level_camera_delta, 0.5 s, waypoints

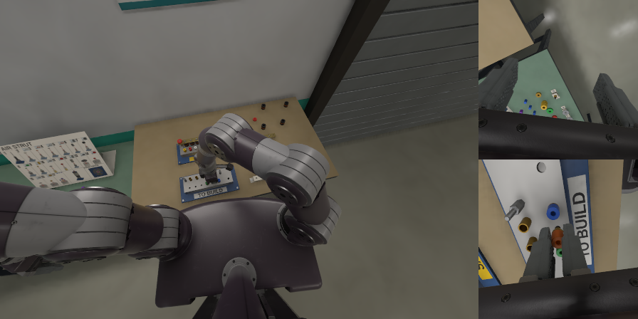R -123 782 301, 1 100 0, 24 0 -97, 15. L -490 560 6, 1 100 0, -37 1 -93, 94. Base. Camera 869, 0 89 46, 100 0 0

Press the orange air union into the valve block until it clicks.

R493512500500500502485 L501499501 B500500500
